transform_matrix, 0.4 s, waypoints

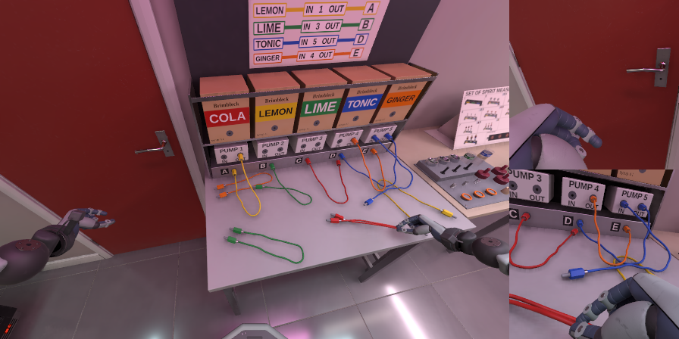R 444 -503 53, 20 58 -79, 95 -31 1, 0, tips 18 32 105, 18 42 104, 6 38 53, -9 36 46. L 403 410 191, 53 -36 -76, -57 -82 -1, 17, tips 13 -19 104, 13 -60 105, 5 -36 62, -8 -34 55. Base. Head 0 45. Camera 134 -1 650, 71 0 -71, 0 -100 0
right matrix: 0.234 0.951 0.200 0.444 0.751 -0.308 0.584 -0.503 0.617 0.014 -0.787 0.053; gripper: 0.000; thumb: 0.018 0.032 0.105; index: 0.018 0.042 0.104; middle: 0.006 0.038 0.053; ring: -0.009 0.036 0.046
left matrix: 0.622 -0.574 0.532 0.403 -0.445 -0.819 -0.363 0.410 0.644 -0.011 -0.765 0.191; gripper: 0.017; thumb: 0.013 -0.019 0.104; index: 0.013 -0.060 0.105; middle: 0.005 -0.036 0.062; ring: -0.008 -0.034 0.055
base: 0.000 0.000 0.000
head: 0.001 0.785

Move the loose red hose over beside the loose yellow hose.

right matrix: 0.245 0.950 0.194 0.456 0.811 -0.310 0.496 -0.539 0.531 0.036 -0.847 0.014; thumb: 0.018 0.065 0.087; index: 0.021 0.014 0.086
left matrix: 0.623 -0.574 0.532 0.403 -0.445 -0.819 -0.363 0.410 0.644 -0.011 -0.765 0.191; middle: 0.005 -0.037 0.063
